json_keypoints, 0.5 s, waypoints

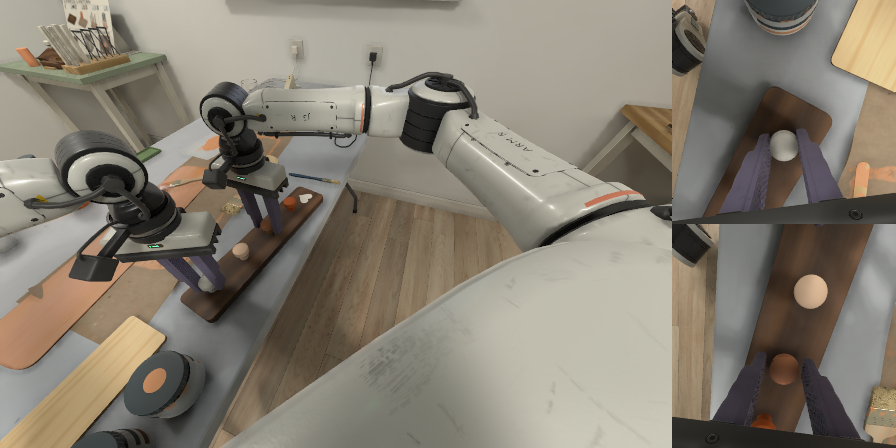R 519 -81 44, 0 0 -100, 78 62 0, 42. L 435 67 44, 0 0 -100, 41 91 0, 30. Base. Camera 137 -40 439, 57 -34 -75, -51 -86 0
{"right": {"points": [518.4, -81.1, 163.9, 494.7, -100.7, 43.8, 543.1, -62.0, 43.9]}, "left": {"points": [435.1, 67.0, 163.7, 444.9, 89.7, 43.7, 424.6, 44.3, 43.7]}, "base": [0.0, 0.0, 0.000]}

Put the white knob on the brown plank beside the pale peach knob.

{"right": {"points": [518.2, -80.5, 163.8, 525.7, -110.5, 43.8, 511.6, -50.1, 43.9]}, "left": {"points": [435.0, 67.3, 163.7, 442.1, 73.8, 43.7, 427.4, 60.2, 43.8]}, "base": [-0.1, 0.0, 0.000]}
